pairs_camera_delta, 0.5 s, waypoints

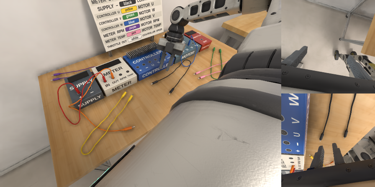R 116 -128 562, -20 84 51, 89 37 -26, 24. L -487 297 111, -11 44 89, 83 -46 32, 110. Base. Head -43 54. Camera 479, 0 -58 -81

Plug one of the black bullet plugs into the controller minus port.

R: position x=-5 y=+28 z=+42 rotation rx=-10.7 ry=+10.1 rz=+30.9 | L: position x=+0 y=+0 z=+0 | base forward=+0 left=+0 turn_left=+0.0
